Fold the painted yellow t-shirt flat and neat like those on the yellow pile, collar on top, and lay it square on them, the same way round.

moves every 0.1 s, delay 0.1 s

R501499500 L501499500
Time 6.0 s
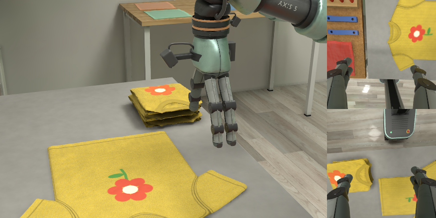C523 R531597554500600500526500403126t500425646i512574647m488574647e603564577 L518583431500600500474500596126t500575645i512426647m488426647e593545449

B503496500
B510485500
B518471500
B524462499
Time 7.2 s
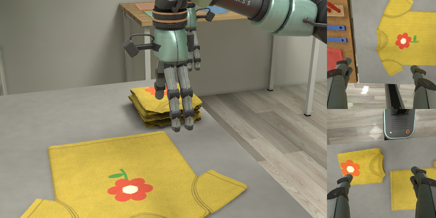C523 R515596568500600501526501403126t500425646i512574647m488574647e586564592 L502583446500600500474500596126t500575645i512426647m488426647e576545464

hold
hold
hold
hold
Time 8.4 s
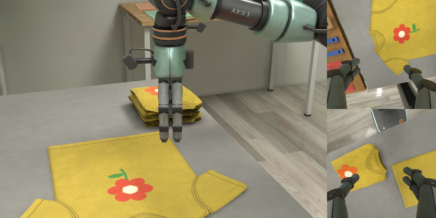C523 R508603564500600500495500400096t500442646i512555647m488555647e583564586 L503591448500600500505500600095t500558646i512446647m488446647e579547465

R491508490500516500500t500507500i500489500m500489500 L505513502500516501500t500494500i500511500m500511500
R491508490500515500500t500507500i500489500m500489500 L505513501500516501500t500493500i500511500m500511500
R491508491500515501500t500508500i500488500m500488500 L505514501500515500500t500492500i500511500m500511500
R491508490500516501500t500509500i500490500m500490500 L505514501500515500500t500491500i500510500m500510500
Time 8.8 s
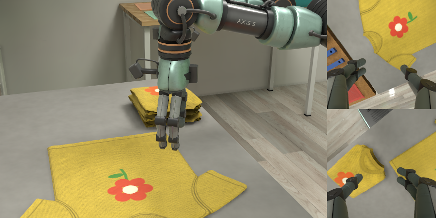C523 R504607560501600501472501404075t500450646i512541647m488541647e580563581 L504597448500600500529500596075t500551646i512459647m488459647e582549466

R492508490500516500500t500509500i500495500m500495500 L505512501500516500500t500491500i500505500m500505500
R492508490500516500500t500509500i500497500m500497500 L505513501500516500500t500491500i500504500m500504500
R491508491500515501500t500510500 L505513501500515500500t500490500
R491508490500515501500t500506499i500493499m500493499 L505513502500515500500t500495499i500507499m500507499
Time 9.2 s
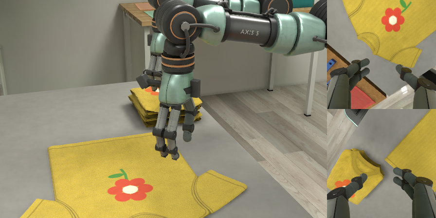C523 R499611556501600501449501414056t500461646i512534647m488534647e576561577 L506604449500600500551500586056t500540646i512466647m488466647e584551466

R492508490500515500500i500499500m500499500 L505513502500515500500i500501500m500501500
R492508490500516500500t500502500 L505513501500516500500t500498500
R491508491499516501500 L505513501500516500500t500498500i500498500m500498500
R491508490499516501500 L505514501500516501500
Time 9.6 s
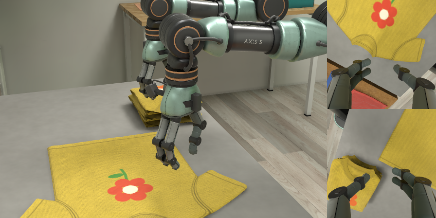C523 R495615551501600501430501428049t500466645i512532647m488532647e572560573 L508610449500600500570500572049t500535646i512468647m488468647e585552467

R492508490500516500500 L506513502500516501500
R492508490500515500500 L505512501500515500500
R491508491500515501500 L505513501500515500500
R491508491500516500500 L505514501500516500500
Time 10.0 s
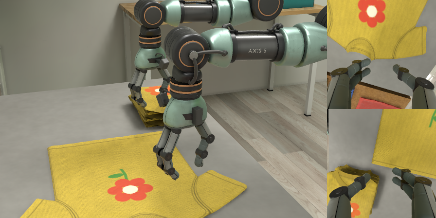C523 R491619547500600500415501447049t500466646i512532647m488532647e568557570 L510616449500600500585500553049t500534645i512468647m488468647e587553467

R492508491500515500500 L505513502500515500500
R491508490500516501500 L505513502500516500500
R493507491500515501500 L505512501500515500500
R497503494500508500500 L504507501500508500500
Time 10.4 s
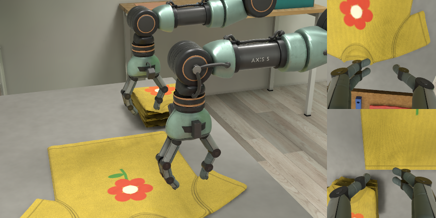C523 R486623543500600501405500469049t500466646i512532647m488532647e562554567 L511623450500600500595500531049t500534645i512468647m488468647e589554467

R499500498
hold
hold
hold
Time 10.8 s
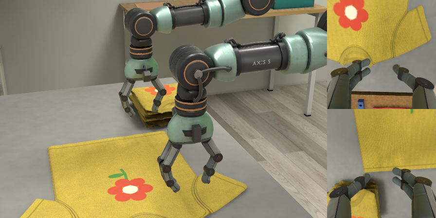C523 R485624542500600501404501473049t500466646i512532647m488532647e560553566 L512624450500600500596500527049t500534645i512468647m488468647e589554467

hold
R502499501 L501498500
hold
L501498501
L501498501500501500500
hold
